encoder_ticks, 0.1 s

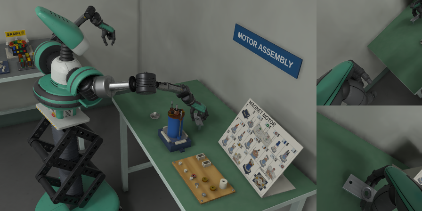R joints -51 125 27 86 71 -39 75, 589 -453 52, 1 0 -100, 85 -52 1, 33, tips 15 22 124, 24 70 125, 7 70 125, -10 43 56, -22 41 51. L joints 83 58 -36 123 -94 101 -146, 411 183 338, -1 0 -100, -91 42 1, 8, tips 15 -31 124, 15 -63 126, 7 -44 74, -10 -40 66, -22 -39 59. Torso joints 261. Base. Camera -631 -1512 1161, 55 64 -54, 77 -64 3
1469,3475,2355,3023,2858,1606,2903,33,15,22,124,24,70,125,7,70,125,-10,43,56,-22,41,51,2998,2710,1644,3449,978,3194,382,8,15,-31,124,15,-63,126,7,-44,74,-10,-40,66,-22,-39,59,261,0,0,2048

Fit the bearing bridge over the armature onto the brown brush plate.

1474,3473,2355,3025,2859,1603,2901,18,18,50,115,23,57,121,6,56,120,-10,43,55,-21,41,51,2997,2712,1644,3450,979,3193,382,7,15,-31,124,15,-62,125,7,-44,74,-10,-40,66,-21,-39,59,261,0,0,2048
